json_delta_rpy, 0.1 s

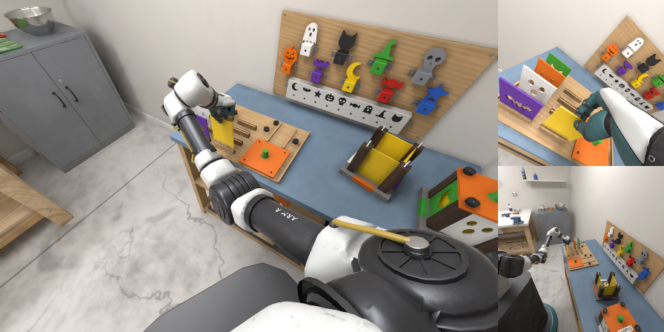R 655 -247 171, 5 -7 -100, 51 -86 8, 0, tips 16 40 123, 24 52 125, 7 52 124, -10 40 60, -20 38 54. Base. Head -29 49. Camera 79 -40 642, 55 -31 -77, -48 -88 2

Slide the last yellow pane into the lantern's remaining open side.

{"arm": {"position": {"x": -0.2, "y": 0.6, "z": 6.5}}}
